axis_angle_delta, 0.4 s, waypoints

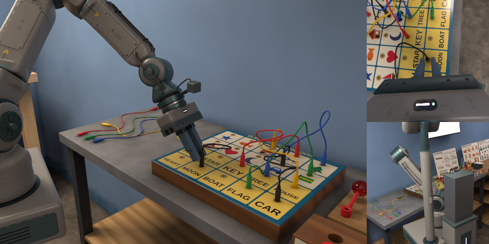R 480 -187 890, 22 -51 -83, -92 -40 0, 16. Base. Camera 96 -759 1222, 48 81 -34, 86 -51 0

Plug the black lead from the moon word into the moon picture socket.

position: -0.8 2.0 4.7; rotation: 0.91 0.41 -0.06 7.4
base: 0.0 0.0 0.0
